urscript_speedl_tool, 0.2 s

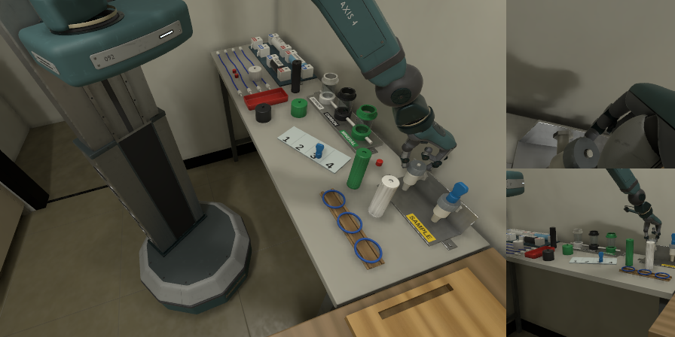R 360 467 418, 0 100 0, 97 0 -22, 23, tips 15 20 124, 15 71 125, 7 45 64. Base. Camera 576, -5 73 68, 100 7 0

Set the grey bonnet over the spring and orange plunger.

speedl(in_tool([0.000, 0.000, 0.000, 0.00, 0.00, 0.00]), a=5)
rq_move(193)
set_thumb([-0.058, 0.019, -0.001])
set_index([0.058, -0.013, -0.001])
set_middle([0.000, 0.000, 0.005])
set_base([0.000, 0.000, 0.00])
